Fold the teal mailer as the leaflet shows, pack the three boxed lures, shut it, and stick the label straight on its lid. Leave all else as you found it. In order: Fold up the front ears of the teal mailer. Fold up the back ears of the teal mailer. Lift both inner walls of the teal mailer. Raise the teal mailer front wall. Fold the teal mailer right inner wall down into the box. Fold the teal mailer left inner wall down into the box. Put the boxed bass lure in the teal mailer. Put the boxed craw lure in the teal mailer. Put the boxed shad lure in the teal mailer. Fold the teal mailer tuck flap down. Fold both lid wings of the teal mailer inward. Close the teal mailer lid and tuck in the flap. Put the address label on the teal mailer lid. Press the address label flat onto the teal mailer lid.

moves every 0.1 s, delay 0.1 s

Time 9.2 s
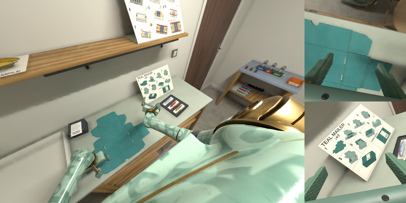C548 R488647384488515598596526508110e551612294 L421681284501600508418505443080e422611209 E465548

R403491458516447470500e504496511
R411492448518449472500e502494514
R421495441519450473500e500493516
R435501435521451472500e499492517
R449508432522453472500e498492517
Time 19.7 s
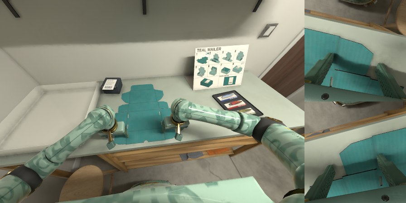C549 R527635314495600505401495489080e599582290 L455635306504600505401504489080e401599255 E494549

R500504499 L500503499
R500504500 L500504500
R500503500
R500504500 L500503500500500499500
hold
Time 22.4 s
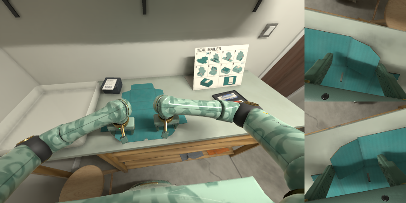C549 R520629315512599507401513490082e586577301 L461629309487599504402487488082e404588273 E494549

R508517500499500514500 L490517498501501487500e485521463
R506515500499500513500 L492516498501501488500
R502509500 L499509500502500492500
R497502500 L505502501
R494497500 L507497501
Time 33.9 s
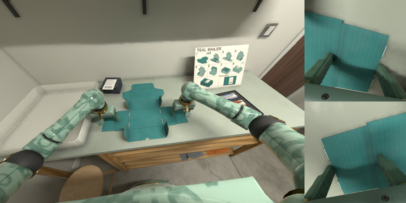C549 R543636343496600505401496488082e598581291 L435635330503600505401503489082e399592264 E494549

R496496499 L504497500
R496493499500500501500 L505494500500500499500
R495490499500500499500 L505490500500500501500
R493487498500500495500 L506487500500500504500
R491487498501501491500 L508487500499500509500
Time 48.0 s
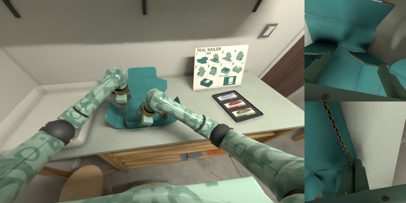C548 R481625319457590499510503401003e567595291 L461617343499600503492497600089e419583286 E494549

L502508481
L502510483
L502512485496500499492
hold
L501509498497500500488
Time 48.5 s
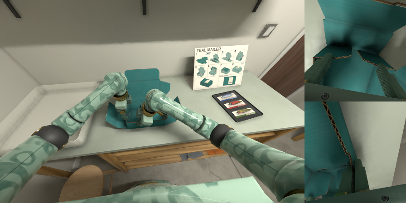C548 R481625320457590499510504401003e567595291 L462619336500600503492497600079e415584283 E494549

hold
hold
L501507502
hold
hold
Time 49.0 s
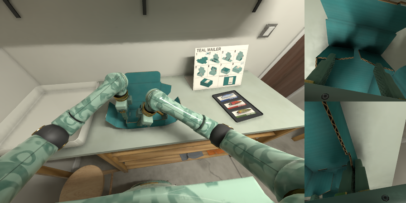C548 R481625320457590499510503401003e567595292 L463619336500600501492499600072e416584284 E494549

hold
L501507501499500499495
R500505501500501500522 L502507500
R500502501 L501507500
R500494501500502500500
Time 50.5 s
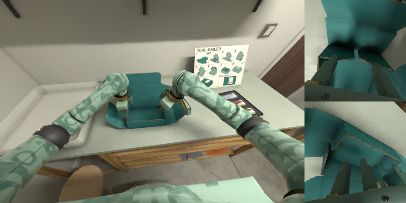C548 R517606333467593516431487429020e594582293 L463619335500600501492499600063e416584284 E494549

R561497525493532499500e535482488
R560502525493532499500e530485487
R557509526493530499500e524490487
R552516524494527500500e518496487
R538528518497520502500
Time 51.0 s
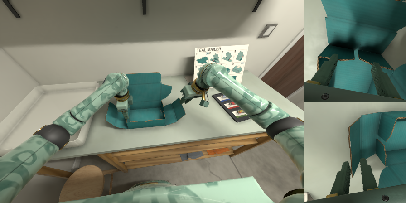C548 R548608346478595520404482480020e610576286 L463619336500600501492499600063e416584284 E494549

R522539511500513504500
R510537505502506504500
R499528502503502505500
R480518499507503516500
R465508497511505527510
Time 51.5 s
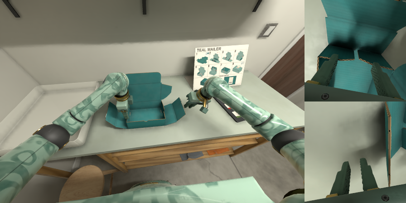C548 R549625348462588529407463493021e611584276 L463619335500600501492499600063e416584284 E494549

R465495497513507529500
R470485498514509526520e495524464
R471484498513510525500 L500506500
R469487498511510524510
R466490498506507520500
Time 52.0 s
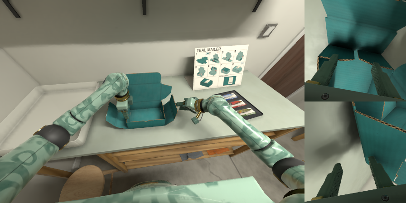C548 R534619347437557552430429494060e607598258 L463619336500600501492499600063e416584284 E494549

R462492497501503515500
R463493497500500509500
R466494498
R474497498500500497500
R481501498500500491500
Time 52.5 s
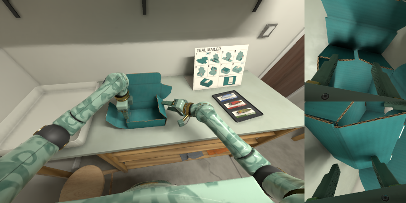C548 R517616345432548555440420495060e595605258 L463619336500600501492499600063e416584284 E494549

R488504499501499482500
R491506500502499474500e479503520
R493507501503500471500
R494507500502500471496
R496508500502500473500
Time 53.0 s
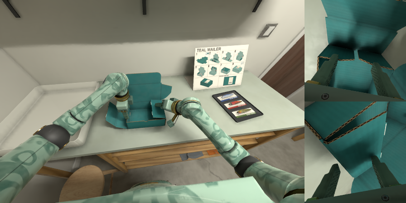C548 R512619345458571557412454492056e584607268 L463619336500600501492499600063e416584284 E494549

R499510501502500474496
R500510501501500478500
R501510501501500482493
R503509501501500485500
R503509501500500488491
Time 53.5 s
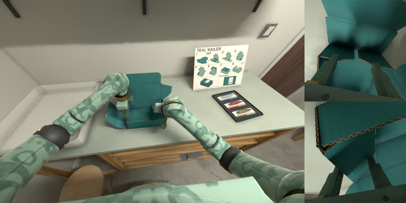C548 R512623345489579560401493491038e574607274 L464619336500600501492499600063e416584284 E494549

R504508501500500491500
R504509501500500494490
R505509501
R504509501500500500490
R505507501500500500489
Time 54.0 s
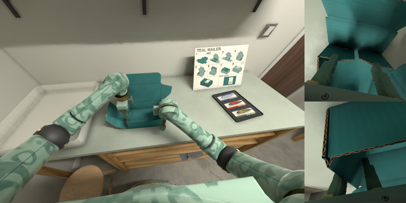C548 R514627345494579560400500491022e573607274 L463619336500600501492499600063e416584284 E494549

R505507501499500500490
R506508501499501500490
R506509501
hold
R504508501499500499495
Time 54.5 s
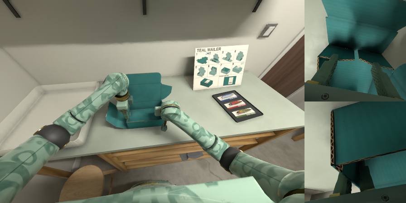C548 R516628345494579561400499491013e575607273 L464619336500600501492499600063e417584284 E494549

R503510501
R503514501
R503515501
R502515501
R502513501
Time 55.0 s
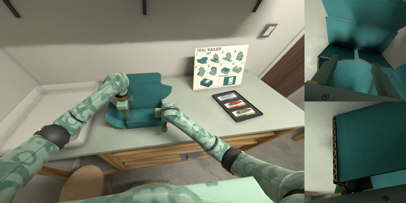C548 R516631346494579561400499491010e576607273 L464619336500600501492499600063e417584284 E494549

R502513501e504499501
R502513501
hold
hold
hold
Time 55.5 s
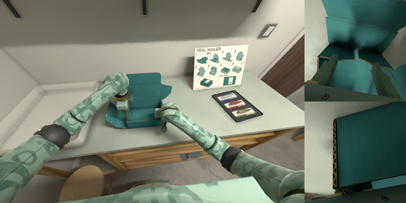C548 R516632345495581559400500491010e576607273 L464619336500600501492499600063e417584284 E494549

hold
R501512502
R501513502
hold
hold
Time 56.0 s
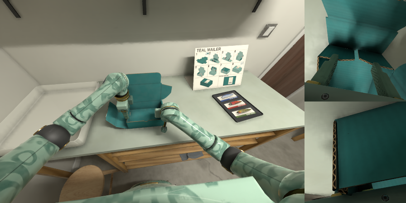C548 R516633345495581558400500491010e576607274 L464619336500600501492499600063e417584284 E494549

hold
L500502501
L500498501499499500500
L500493501500495499500
L499487501501489498500
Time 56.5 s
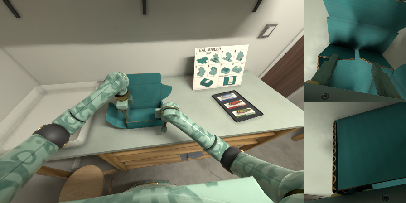C548 R516633345495581558400500491010e576607273 L464618335501600501489499599063e416583285 E494549

L495482500501480497500
L490478498500473495460
L482479494500469494460e472488493
L475482492501467493474e467491486
L471487493501467493500e466493482
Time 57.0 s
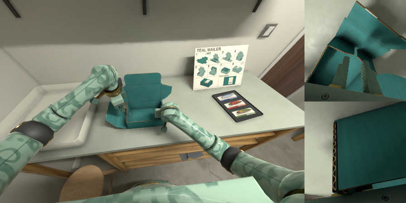C548 R516633345495581558400500491010e576607273 L456607333509599506443500582020e403577282 E494549

L469491497500467493500e469495481
L468497502500467494500e474498480
L467502507500467494500e478501479
L466505510501468494500e481502479
L466507510501468494500e484503479
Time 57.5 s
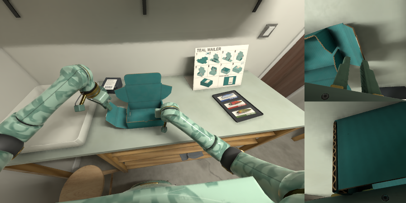C548 R516633345495581558400500491010e576607273 L438605333515598515406509533020e389576271 E494549

L468510510501469494500
L471515509502472493500
L480527507503480493500
L489536505504489494500
L496534503504495496500
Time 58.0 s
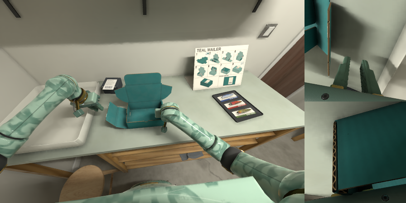C548 R516633345495581558400500491010e576607273 L425617337519595526403522492020e385582259 E494549

L503526501504498495500
L520517502509498486500e507522477
L535508504515496476510e511529468
L536495504518493474500
L530485504518491476528
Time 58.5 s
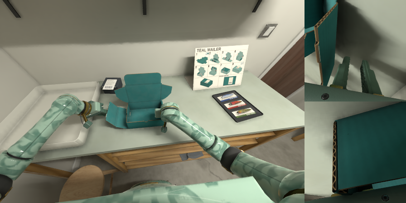C548 R516633345495581558400500491010e576607273 L436624338542578546414551492030e389594246 E494549

L529484504516490477500
L530487504514490478510
L534490504509493481500
L538492504504497485500e528519496
L537493504501500491500e526515505
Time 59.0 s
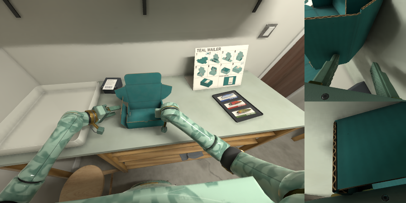C548 R516633345495581558400500491010e576607273 L453617339557548567439579494059e401605235 E494549

L533494504500501498500
L526497504500500504500
L519501503499500509500
L513505502498500517500
L509506502498500525500
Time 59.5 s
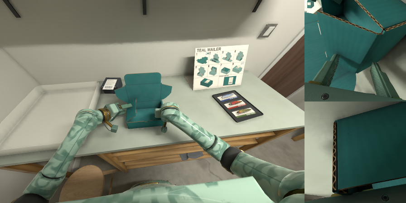C548 R516633345495581558400500491010e576607273 L465616341551555566431572494060e410609241 E494549

L507506502497500529500
L506507502497500529496
L504509502497500527500
L503510502497500525495
L501511502498500522500
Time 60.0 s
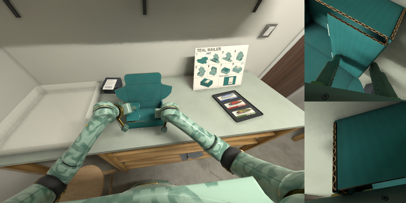C548 R516633345495581558400500491010e576607273 L467619341516576563405528491053e419608254 E494549

L500512501498500518492
L498511501498500514500
L499510501497501511491
L497510501498501509500
L498511501499501505490
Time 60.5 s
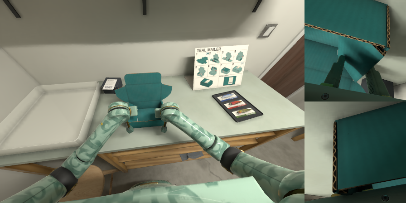C548 R516633345495581558400500492010e576607273 L466624341495579561401502490037e425608257 E494549

L496510501499500502489
L498510500499501500490
L497509501499501500490
L497510500498501499490
L496511500498500499490
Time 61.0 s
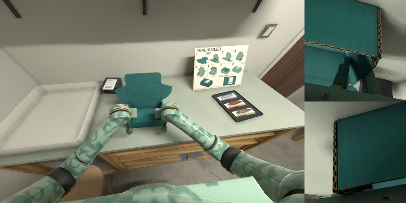C548 R516633345495581558400500492010e576607274 L464626341494579561400500490018e423608256 E494549

L497511500498500499491
L498511501
L499511501
L500512501
L500515501498501500497
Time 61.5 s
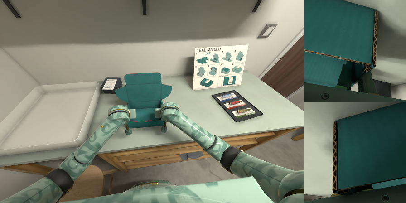C548 R516633345495581558400500492010e576607274 L463629341494579561401500490012e422608255 E494549

L500516500
L500515500499500500500
L500514501
L500514501
hold
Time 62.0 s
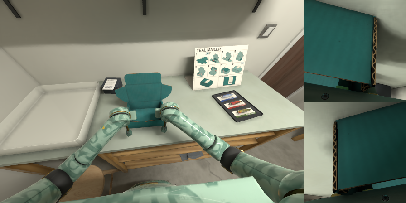C548 R516633346495581558400500492010e576607274 L463631341493579561401499489010e421608255 E494549

L501512501
hold
hold
hold
L501512502
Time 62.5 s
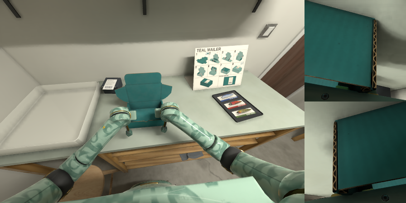C548 R516633346495581558400500492010e576607274 L463632341493580560401500489010e422609255 E494549

L501514502
hold
hold
hold
R501501503503499500520 L500502502501501500520e493498500
R502490503 L500492502
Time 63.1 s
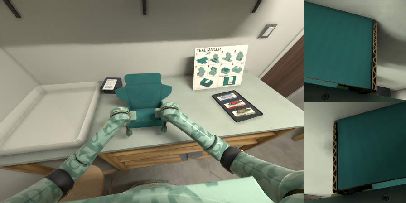C548 R516633345495581558400500491012e576607274 L463632340493581559401500489012e422608255 E494549

R502481500501499500500 L500487501502501499500
R501475492498499500500 L500486496501501499500
R503464484494499499500 L500483492498500500500
R508457479490497498532e476503501 L500478490495500500500
R523463480490491497500 L501475489494500499500
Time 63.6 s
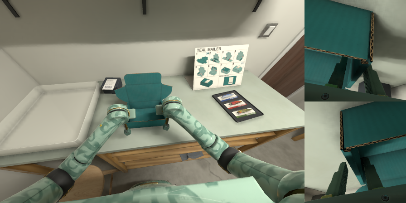C549 R518619341495585553401501489044e569608273 L463624338494582557400500490030e425609255 E494549

R539475484492485495500 L501475488494500499500
R554487487493480493500e550488502 L501475488494500499500e524501505
R563495489493476492500e583473502 L499476489494501499510
R567498489493474493500e580471491 L493479492495505498500
R567499489493473493500e560477479 L486483494496508496500
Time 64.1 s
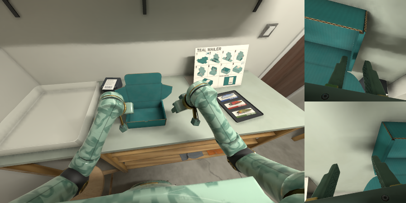C549 R546610332489593536413508452062e595600271 L462610331499588548400502494040e436609257 E494549

R565498489494473493500e546481475 L479486495496511495500
R565498489494474493500e538482475 L477488496496513494500e486497504
R566499489494474492500e533482477 L477489497497514493500e463492507
R567499489494474492500e534476478 L477489497497514493500e446487507
R566498489494474493500 L476488497497514493500e443482505
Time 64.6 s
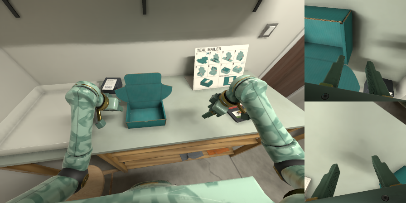C549 R578609327487597521444511418062e616590258 L451604330518589541402513515040e422606259 E494549

R566498489494474493500e527473482 L476488496496514493500e447479502
R566498489494474492500e525472484 L477489497496515493500e455479500
R566498489495474492500e520475487 L477489497497515493500e462480498
R564499489495474492500e516478490 L477489497497513493500e467480498
R560500490495476493500e513479493 L479489497497512493500
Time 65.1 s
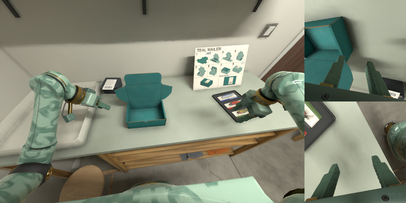C549 R614608322493600506490506401062e628577251 L439597328539588528412526539040e399595259 E494549

R546500492496482494500e510483496 L484491498498510495500
R530500495497488496500 L489495498499506497500
R515500497 L494498499499503498500
R505499499
R501500500500500499500
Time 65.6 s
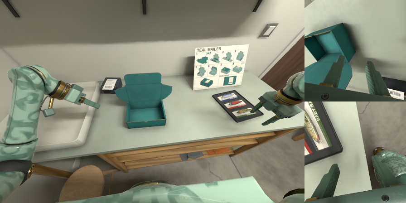C549 R631608319499600500515500401062e630572249 L432593327549585520420534549040e394591259 E494549

hold
B500499501
B504491505
R500500499 B511478512
B517465519
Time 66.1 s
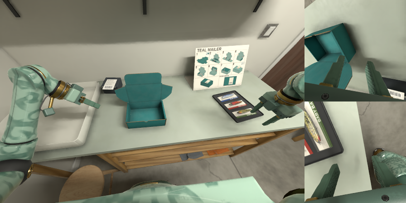C548 R632607320500600500515500401062e633572252 L433594327549585520420534549040e397591261 E494549

B521458523
B520458523
B516467518
B509481511
hold
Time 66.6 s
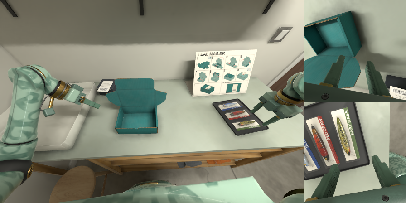C549 R631608319500600500515500401062e630572250 L432593327548585520420534549040e394591259 E494549

hold
hold
hold
hold
hold
